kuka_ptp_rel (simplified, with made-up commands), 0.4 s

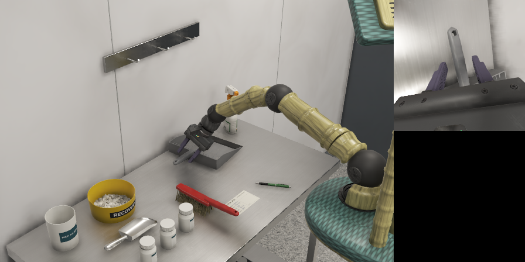R joints 15 73 18 56 22 35 52, 792 5 60, 39 41 -83, 89 6 45, 52. Torso joints 811. Camera -372 1250 1181, 57 -64 -51, -75 -66 -1

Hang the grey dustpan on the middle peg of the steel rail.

PTP_REL {A1 -0.83, A2 2.43, A3 0.01, A4 -2.97, A5 0.08, A6 0.18, A7 0.05}
